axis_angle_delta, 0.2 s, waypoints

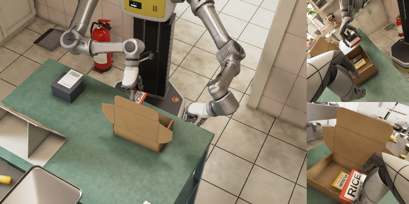R 592 119 974, 3 30 -95, 99 -11 -1, 54, tips 11 3 134, 16 98 136, 7 48 68, -12 47 60. L 678 399 1005, -2 -4 -100, 16 99 -4, 14, tips 15 -29 134, 17 -71 135, 7 -47 81, -11 -44 71. Base. Camera 1778 466 2362, -64 -15 -75, -28 96 5

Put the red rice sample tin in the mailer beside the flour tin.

right position: 3.8 8.4 -2.0; rotation: 0.23 -0.18 0.96 2.0; gripper: 3.9; thumb: 0.0 1.8 0.0; index: 0.1 -1.6 0.1; middle: 0.0 -0.1 0.0; ring: 0.0 -0.1 0.0
left position: 0.0 0.0 0.0; rotation: -0.96 0.28 -0.04 0.1; gripper: 1.4; thumb: 0.0 0.0 0.0; index: 0.0 0.0 0.0; middle: 0.0 0.0 0.0; ring: 0.0 0.0 0.0
base: 0.0 0.0 0.0
